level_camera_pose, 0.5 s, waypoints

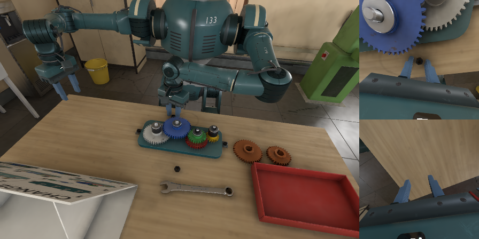R -387 382 525, 0 100 1, -40 1 -92, 46. L -12 484 531, 1 100 0, -86 0 51, 30. Base. Camera 502, 2 69 72, 100 -3 0
R403595381500600501460501408046 L497621383501600500414500551030 B500500500

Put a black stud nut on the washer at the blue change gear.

L497622383500600500414500551010
